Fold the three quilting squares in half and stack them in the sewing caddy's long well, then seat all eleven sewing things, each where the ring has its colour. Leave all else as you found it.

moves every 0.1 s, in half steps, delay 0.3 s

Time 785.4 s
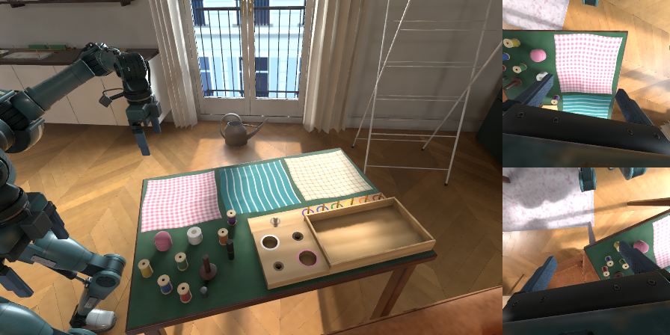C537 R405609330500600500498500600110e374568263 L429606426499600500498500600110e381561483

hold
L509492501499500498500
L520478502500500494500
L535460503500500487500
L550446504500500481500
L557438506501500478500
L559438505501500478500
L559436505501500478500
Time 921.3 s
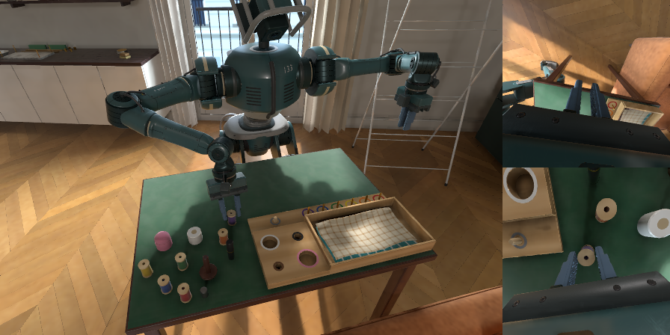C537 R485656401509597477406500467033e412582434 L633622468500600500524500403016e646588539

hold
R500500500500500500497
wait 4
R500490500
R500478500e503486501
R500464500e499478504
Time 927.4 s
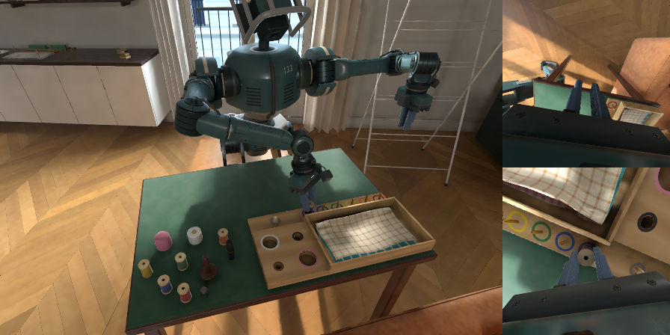C537 R546654407519597484434500425026e463582419 L633622468500600500524500403016e646588539

hold
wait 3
R500496500
R500490500
R500480500
R500472500
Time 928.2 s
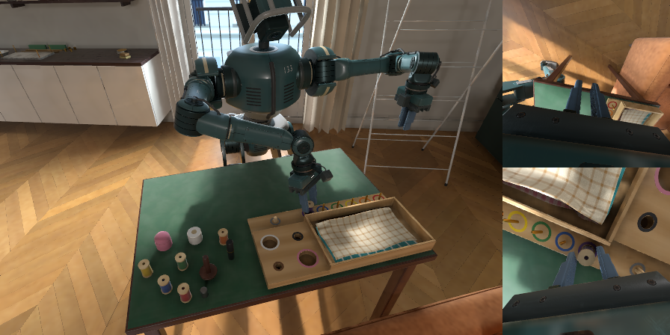C537 R546653407519597484434500425036e463582419 L633622468500600500524500403016e646588539

R497470499
R497470499
R490472495500502500500
R478476491497506499500
R459482484497512499500
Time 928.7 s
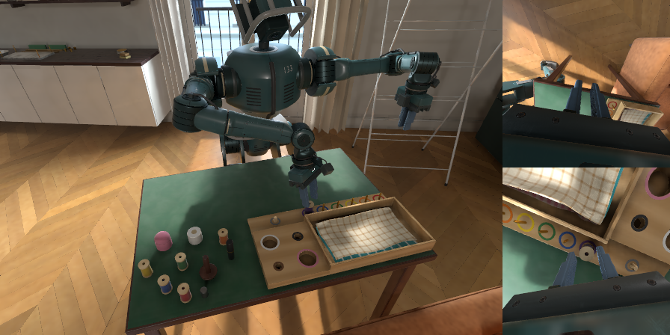C537 R545646407519597484434500425036e462578419 L633622468500600500524500403016e646588539

R437492477497518497500
R425500472495522497500e433488508
R421500472495522497500
R422498469495522497500
R420502470495524497500
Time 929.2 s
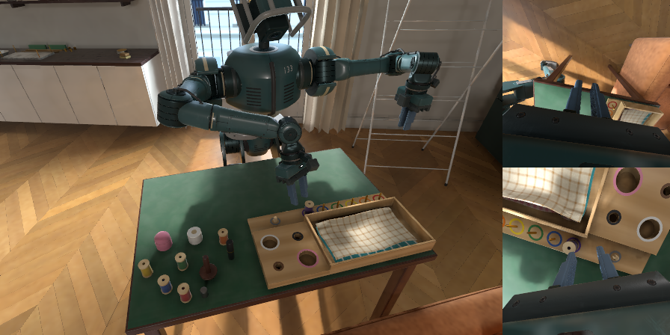C537 R532643402518596478425499434036e449575420 L633622468500600500524500403016e646589539

R420502470495522497500
R420500470495522497500
R421500472495524497500e437500526
R421500472495524497500e442498528
R420500470495522497500
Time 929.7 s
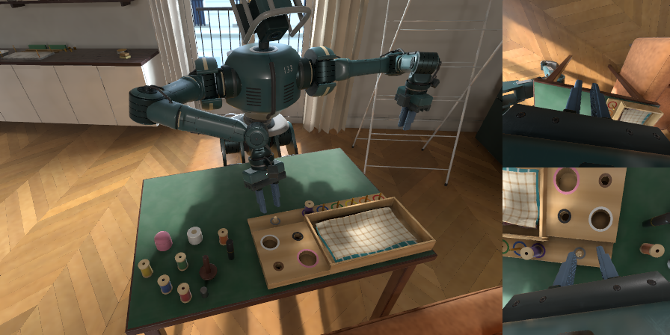C537 R508643393515594469411499454036e430575425 L633622468500600500524500403016e646589539

R420500470495522497500
R423500471496522499500
R430504475496522499500
R447510480496516499500
R470518491497508499500
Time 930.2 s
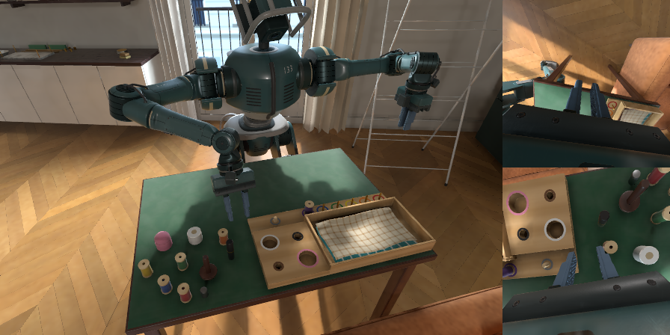C537 R486643385510592462403500474036e414577433 L633622468500600500524500403016e646589539

R488518496
R497514499
R502510499
Re505496496
hold
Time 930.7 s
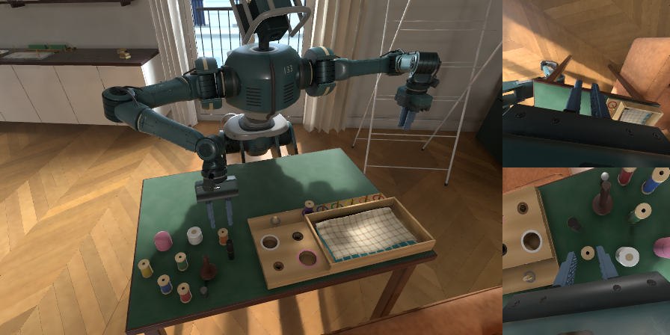C537 R480646383509591460402500480036e410580436 L633622468500600500524500403016e646589539

hold
hold
R500506500
R500512500
R499518498
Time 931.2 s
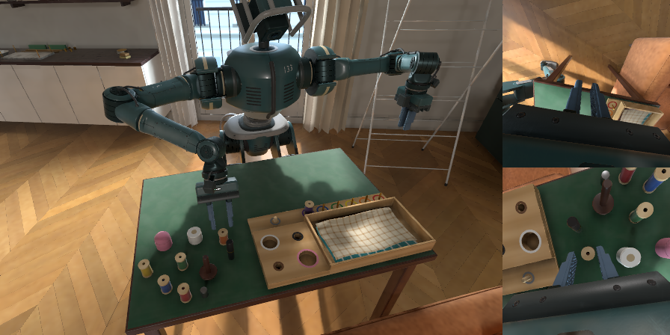C537 R481647383509591460402500479036e410579436 L633622468500600500524500403016e646588539

R499524498
R500524500
R500520500
R500518500
R500516500
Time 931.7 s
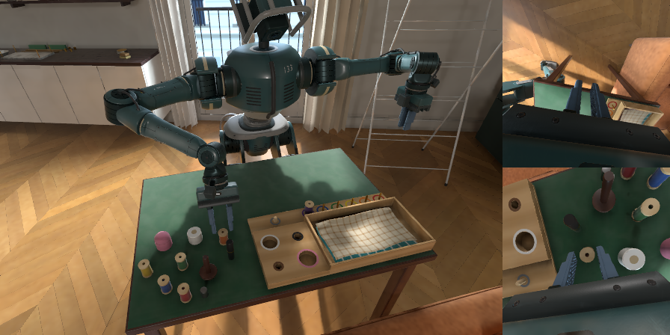C537 R481652382509591460402500479036e411581435 L633622468500600500524500403016e646588539

R500512500
R500508500
R500504500
hold
hold
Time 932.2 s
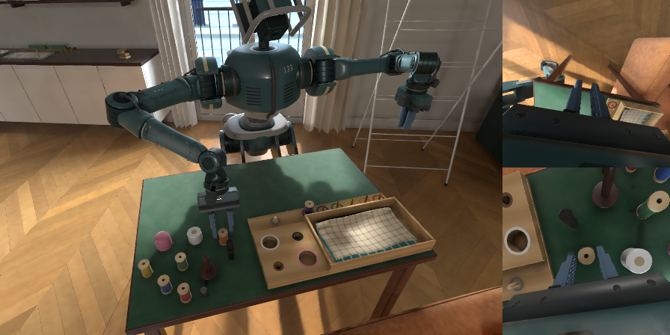C537 R481656382508591460402500480036e411583435 L633622468500600500524500403016e646588539

R500500500500500500497
hold
R500500500500500500497
hold
R500500500500500500497
hold
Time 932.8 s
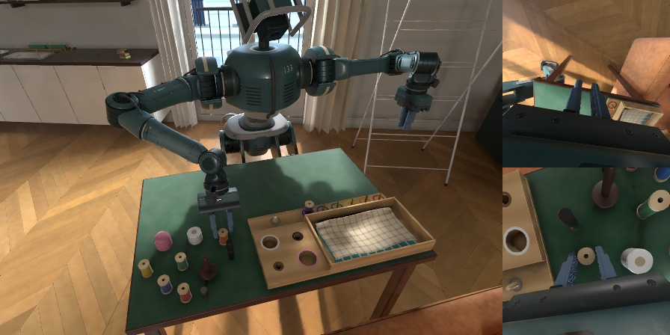C537 R481656382508591460402500480030e411583435 L633622468500600500524500403016e646588539

R500500500500500500497
hold
hold
R500500500500500500497
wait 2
R500488500
R500476500
R499462498e497480505
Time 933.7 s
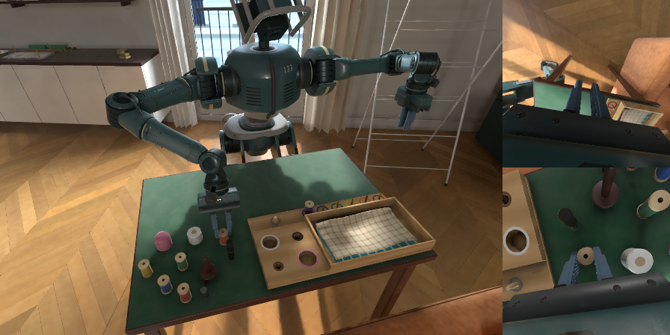C537 R480656382508591460402500480026e411583435 L633622468500600500524500403016e646588539

R499452498
R500446500
R503448501
R516458505500496500500
R535468509500492500500
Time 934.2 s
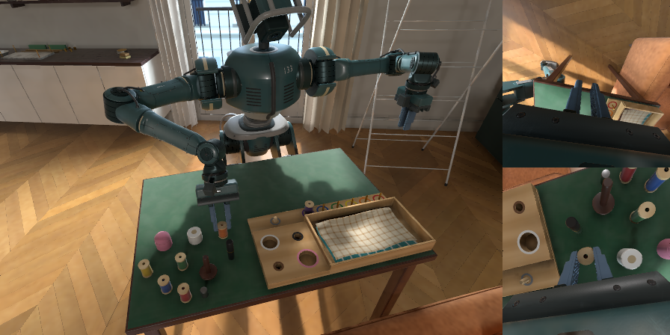C537 R480644382509591460402500480026e410579436 L633622468500600500524500403016e646589539

R559484518500488500500
R580494524500484500500e549482469
R587500526500482500500
R587500526500480500500
R587502527500480500500
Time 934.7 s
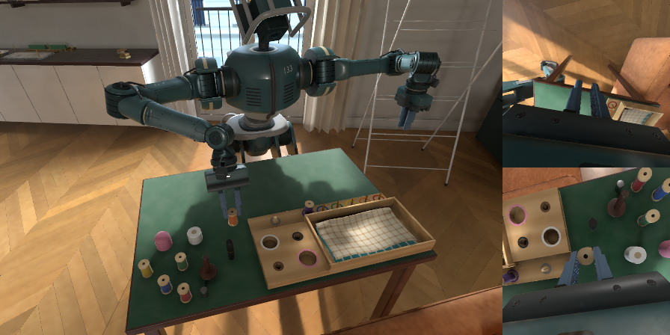C537 R493638386512591461404500471026e417574432 L633622468500600500524500403016e646589539

R585500526500482500500
R585500526500482500500e564490476
R585500526500482500500
R587500527499482498500
R586500528501482497500
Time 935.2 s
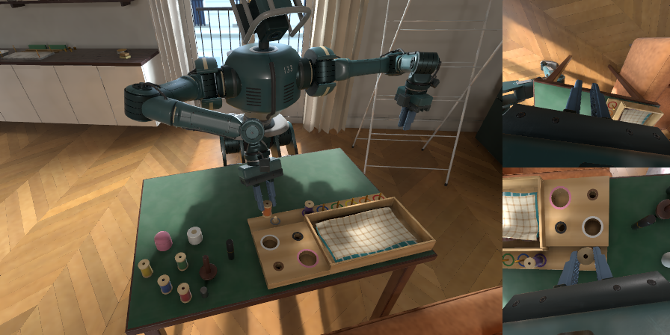C537 R519638394519591464412499452026e434573424 L633622468500600500524500403016e646589539

R585498526502480499500
R585500526500480500500
R586500528499482498500e572502495
R584500529499482498500e571500499
R583500527500482500500
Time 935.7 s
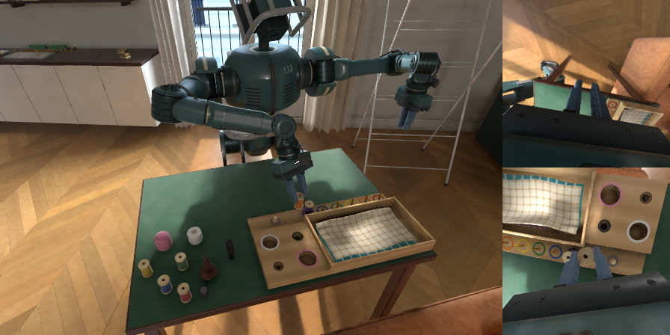C537 R543638402525591468422500437026e454573420 L633622468500600500524500403016e646589539

R585500526500482500500
R587498527499482498500
R584498529499482498500
R583500527500480500500
R585500526500480500500
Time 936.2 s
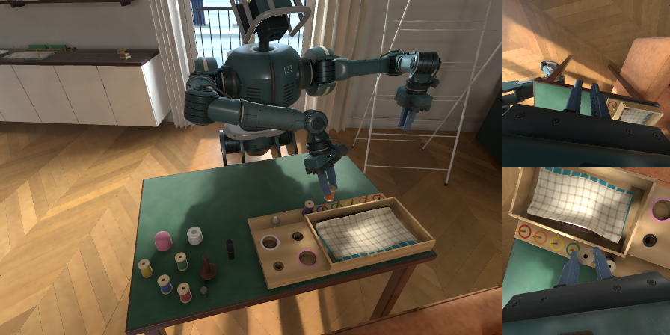C537 R567638410531591473434500425026e474575421 L633622468500600500524500403016e646588539

R586500528499482498500
R583502527499482498500
R564506521500486500500
R543514515500490500500
R521518506
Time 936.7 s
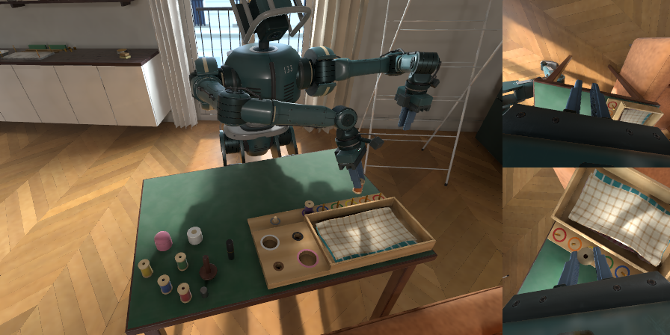C537 R588638416534591479447500415026e494580427 L633622468500600500524500403016e646588539

R507520502
R500518500
R500512500
R500506500
R500502500
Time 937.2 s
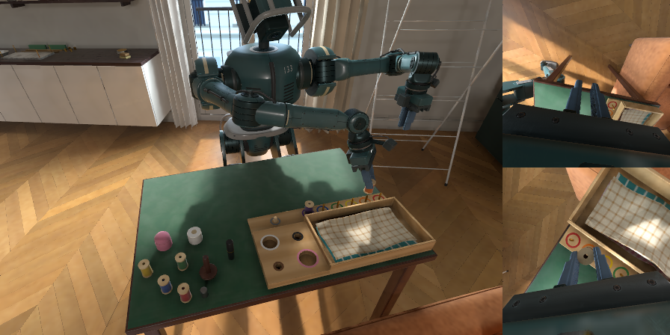C537 R594643418535592480451500413026e500584430 L633622468500600500524500403016e646588539

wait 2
R500502500
R502504499
R502508499
R501508502
R501510502
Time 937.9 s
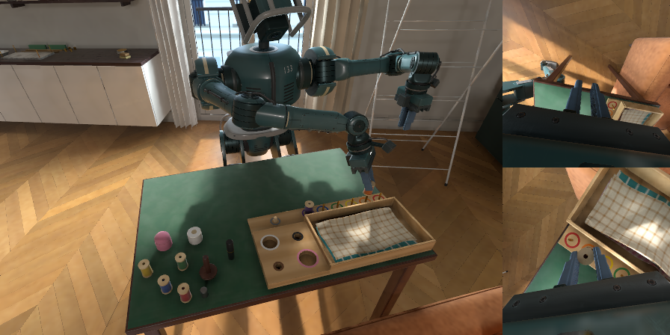C537 R594644418535591480451500413026e500584430 L633622468500600500524500403016e646588539

R500510500
R499510498
R500508500
R500506500
R500504500
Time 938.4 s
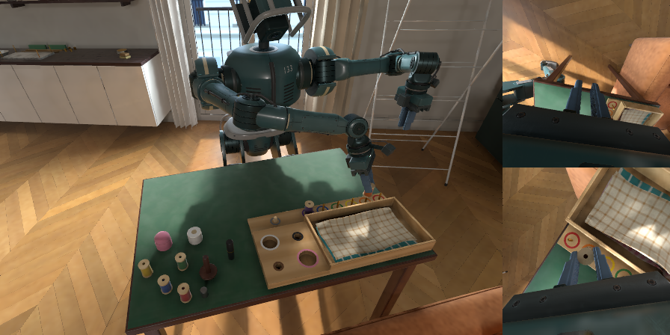C537 R594647418535591480451500413026e500586430 L633622468500600500524500403016e646588539

hold
hold
hold
R500504500
R500508500
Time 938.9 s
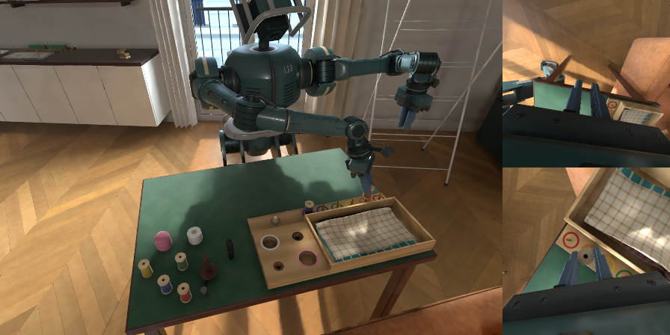C537 R594648418535591480451500413026e500586430 L633622468500600500524500403016e646588539

R500514500
R501516502
R501516502
R500516500
R500512500
R500508500
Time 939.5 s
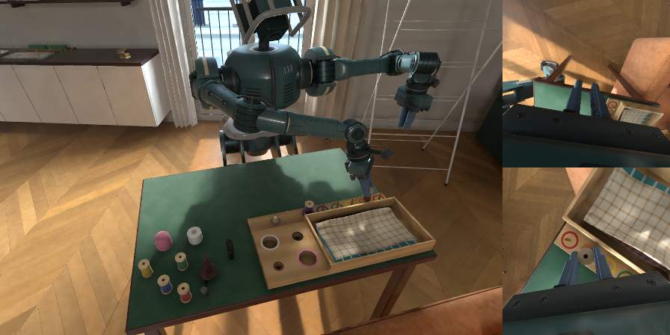C537 R594651419535591480451500413026e501588430 L633622468500600500524500403016e646588539

hold
hold
hold
R500500500500500500510
hold
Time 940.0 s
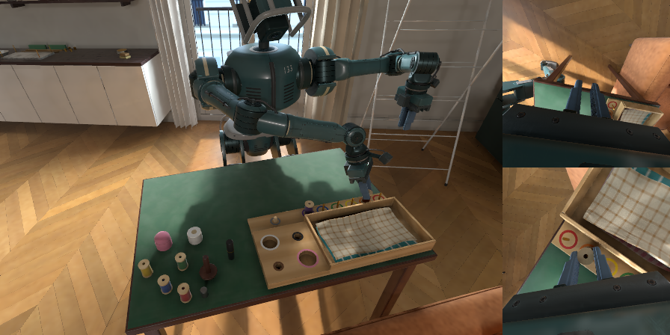C537 R594653418535591480451500413026e501589430 L633622468500600500524500403016e646588539

hold
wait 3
R500496500
R500488500
R500480500
R500472500
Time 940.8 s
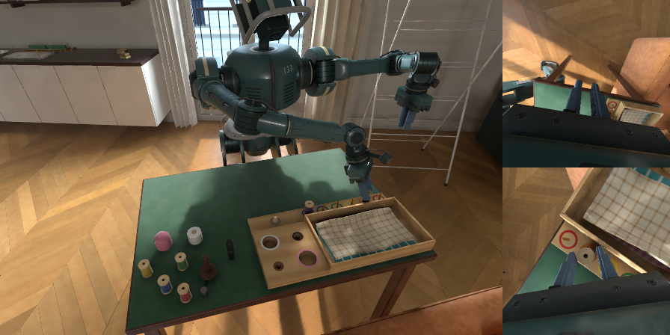C537 R594653418535591480451500413036e501589430 L633622468500600500524500403016e646588539

R497468499
R497468499
R494470496
R487472494500502500500
R470478487500506500500
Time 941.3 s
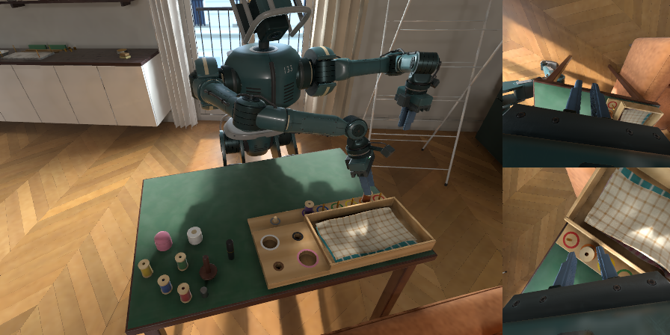C537 R594645418535591480451500413036e500585430 L633622468500600500524500403016e646588539

R447486476503512501500
R429494465505518503500
R424498462506518504500e439482476
R422500463504518505500
R420498464503518503500
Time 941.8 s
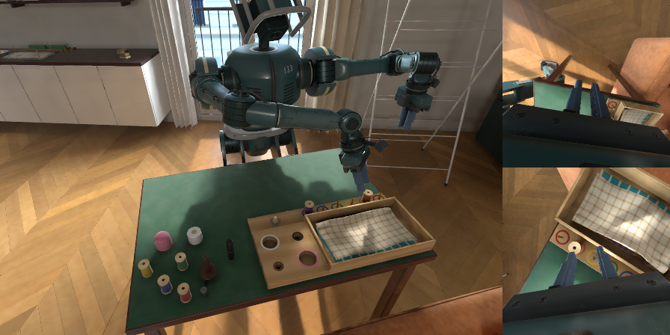C537 R583640413533592479444501417036e490581425 L633622468500600500524500403016e646588539

R420498464503518503500
R422500463503516503500
R422500463506516504500
R422498463506518504500
R422498463503518503500
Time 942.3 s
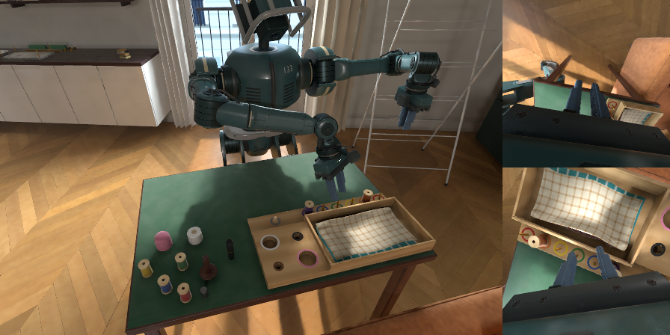C537 R561640403527594477430502428036e472577420 L633622468500600500524500403016e646589539

R420500464503518503500
R420498464504518505500
R423498465504518505500
R420498464503518503500e445492506
R420500464505516503500e444494508
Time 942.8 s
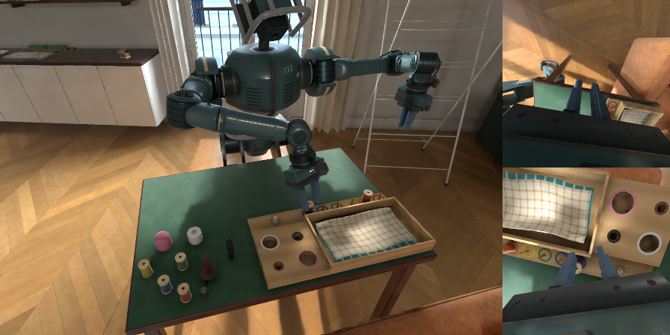C537 R539639393520595477419502441036e455576419 L633622468500600500524500403016e646589539

R423498465505516503500e448500509
R420500464504518505500e453502510
R420498464503518503500e457500510
R420498464503518503500e458498512
R423498465503518503500
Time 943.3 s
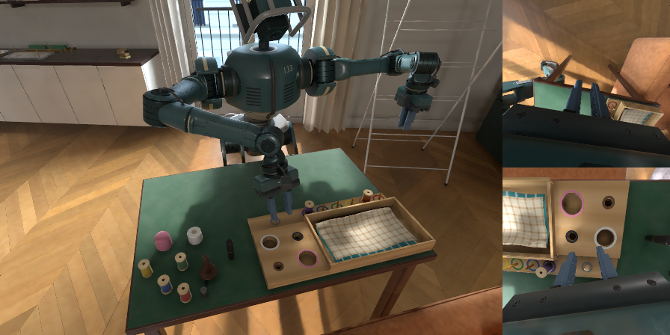C537 R517639383513597478410502456036e440576421 L633622468500600500524500403016e646588539

R422498463503518503500
R422500463504518505500
R425500466504518505500
R441506476503514503500
R466514486
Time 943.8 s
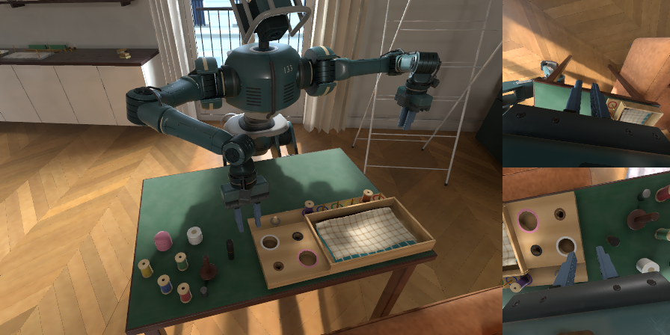C537 R493638372506598480404500473036e429576425 L633622468500600500524500403016e646588539

R483516493500502500500
R495512497
R500508500
R502506499
R502502499
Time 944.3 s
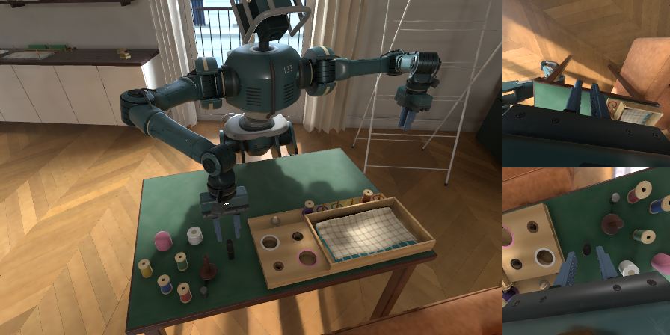C537 R486641369505598481402500478036e426578426 L633622468500600500524500403016e646588539

hold
hold
R502506499
R502512499
R502518499
R500522500
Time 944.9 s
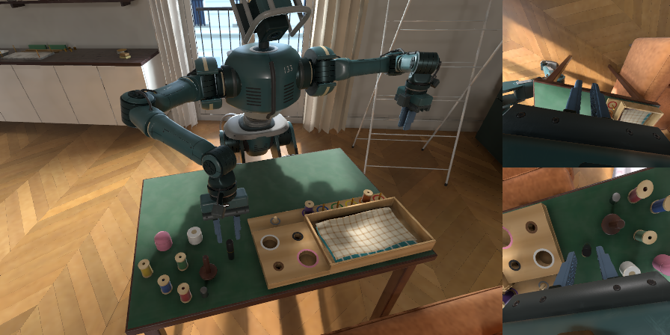C537 R487643369505598480402500478036e426579426 L633622468500600500524500403016e646588539

R500522500
R500522500
R500522500
R500522500
R500518500
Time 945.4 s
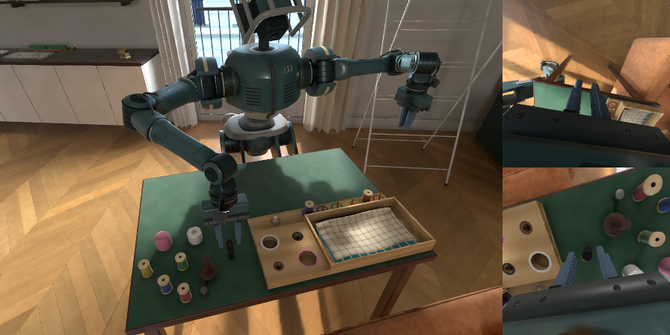C537 R487648368505598480402500478036e427581425 L633622468500600500524500403016e646588539

R500516500
R500512500
R500510500
hold
hold
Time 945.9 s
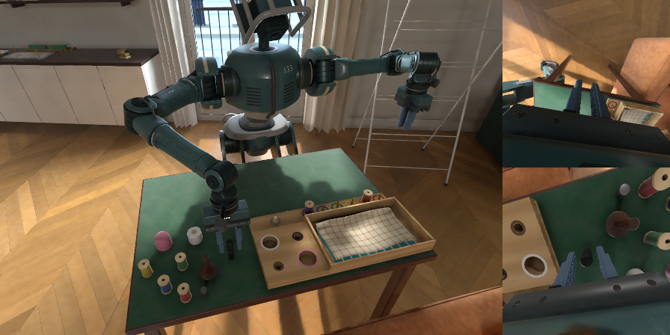C537 R487653368505598480402500478036e427583425 L633622468500600500524500403016e646588539

hold
R500500500500500500497
hold
R498500501500500500497
hold
R500500500500500500497
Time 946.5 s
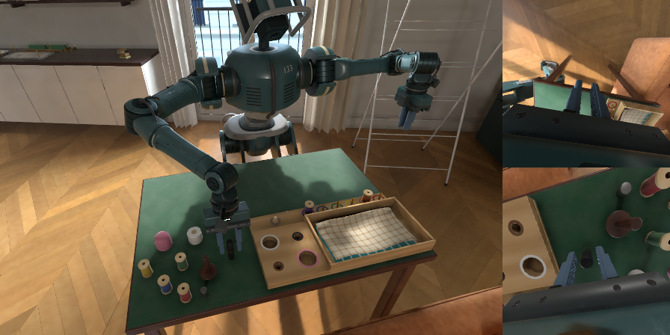C537 R487654368505598480402500478033e427584425 L633622468500600500524500403016e646588539

hold
R500500500500500500497
R500500500
R500500500500500500497
hold
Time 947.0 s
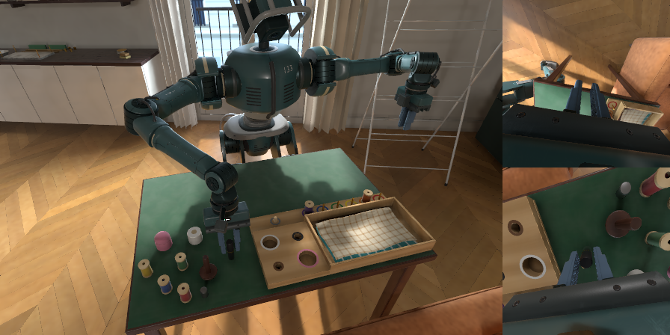C537 R487654368505598480402500478024e427584425 L633622468500600500524500403016e646588539

R500500500500500500497
hold
R500500500500500500497
hold
hold
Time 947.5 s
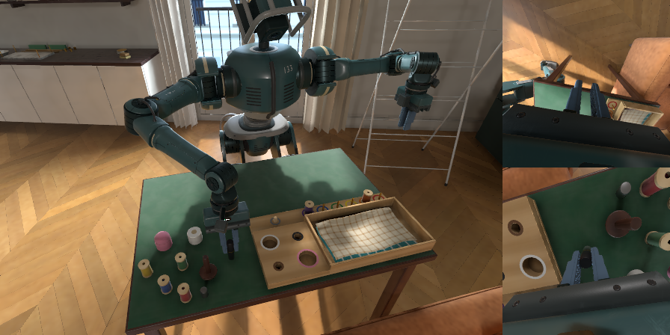C537 R487654368505598480402500478018e427584425 L633622468500600500524500403016e646588539

hold
R500488500
R500476500
R500462500e501476502
R502454499
R511454502501498502500
R525462506500496500500
R551478512500490500500
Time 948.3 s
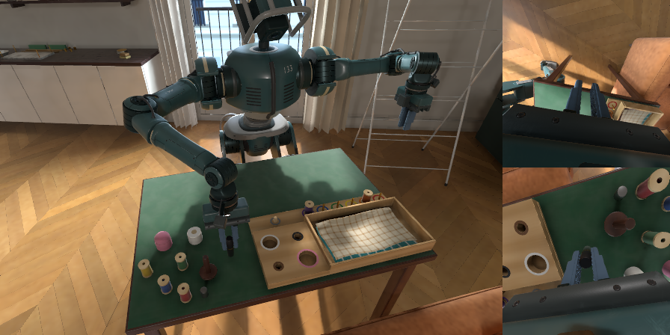C537 R487647368505598480402500478018e427579426 L633622468500600500524500403016e646589539

R574492519500484500500
R585500522502482499500
R585500522502482499500
R584500522500482500500
R584500522500482500500
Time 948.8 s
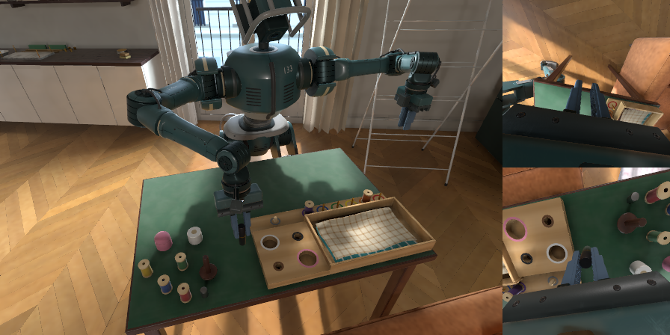C537 R500641372506598481405500469018e436577422 L633622468500600500524500403016e646589539

R587500521499482498500
R583502521499482498500
R572506520500484500500
R556510517500486500500
R532514508
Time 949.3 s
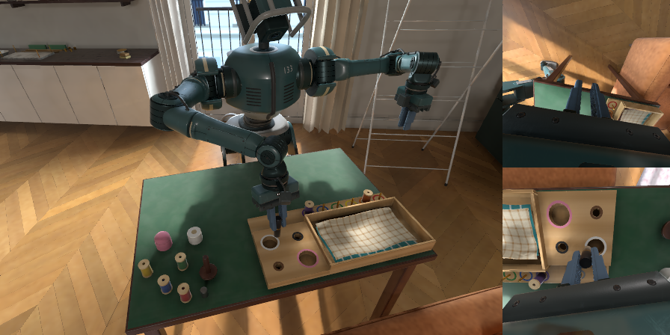C537 R526641379510598483413500451018e452578419 L633622468500600500524500403016e646589538

R511518502
R502516499
R500512500e500500500
R500506500e498496501
hold
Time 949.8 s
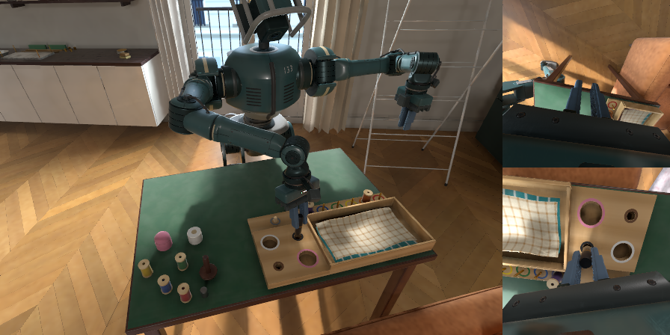C537 R534644381511598484416500446018e459581418 L633622468500600500524500403016e646589538

hold
hold
R501502502
R501504502
R501508502
R502510499
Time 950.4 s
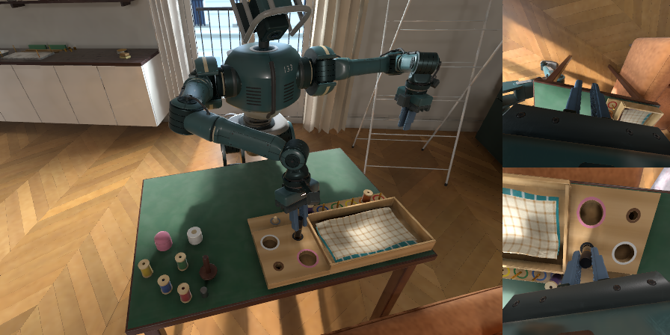C537 R534645381511598484416500446018e459580418 L633622468500600500524500403016e646588539

R502510499
R500508500
R498508501
hold
R500502500
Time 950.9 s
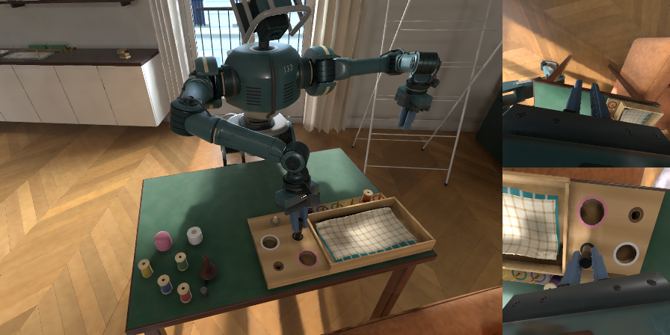C537 R534648381511598484416500446018e460582418 L633622468500600500524500403016e646588539

hold
hold
R500502500
R500506500
R500508500
R500508500
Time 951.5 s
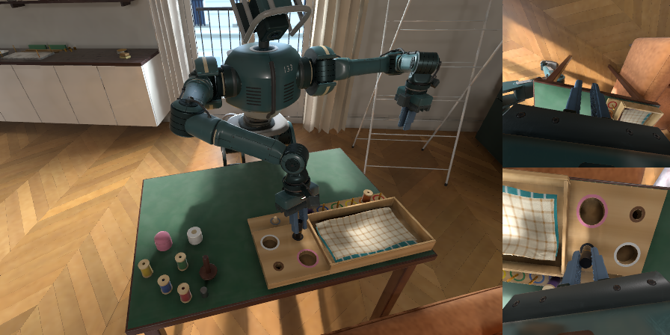C537 R534649381511598484416500446018e460582418 L633622468500600500524500403016e646588539

R500506500
R500504500
R500502500
hold
hold
